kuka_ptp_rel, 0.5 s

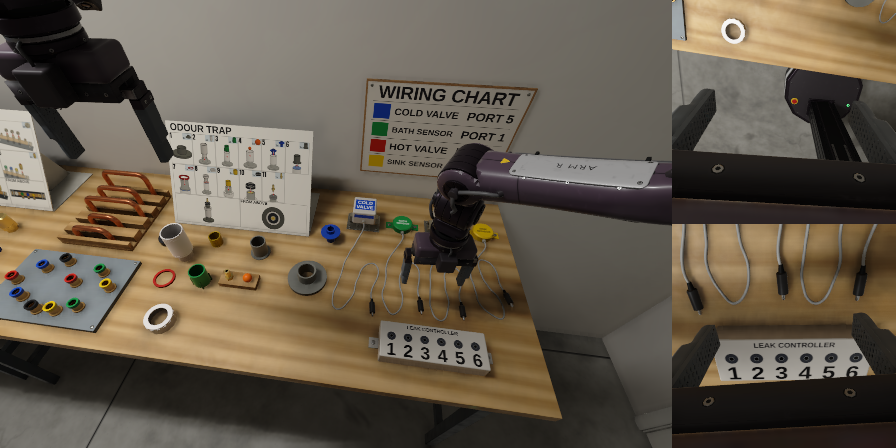R joints 98 30 -120 86 -67 12 -36, 511 -181 132, -7 0 -100, 2 -100 0, 110. L joints -16 146 30 98 -83 52 125, 449 305 486, 0 0 -100, 0 -100 0, 110. Torso joints 856. Base. Camera 134 6 716, 67 4 -75, 7 -100 0

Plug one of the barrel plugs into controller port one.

R: PTP_REL {A1 -8.56, A2 -5.59, A3 -2.20, A4 -11.58, A5 4.23, A6 1.44, A7 -4.36}
R: GRIP(46.1)
L: PTP_REL {A1 0.20, A2 -0.13, A3 0.03, A4 0.23, A5 -0.06, A6 -0.04, A7 0.07}
